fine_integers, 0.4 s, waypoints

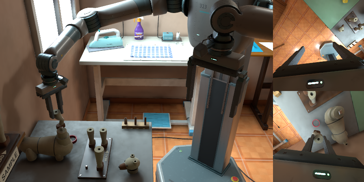R 692 -453 158, 0 0 -100, 100 2 0, 39. L 596 231 458, 0 0 -100, 0 -100 0, 128. Base. Camera 1258 498 920, -66 -54 -52, -64 77 0
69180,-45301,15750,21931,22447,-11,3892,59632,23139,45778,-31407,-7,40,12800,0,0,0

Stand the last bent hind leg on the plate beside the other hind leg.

68213,-39071,18139,27827,14569,-16,3091,59663,23122,45764,-31406,-3,20,12800,6,3,2
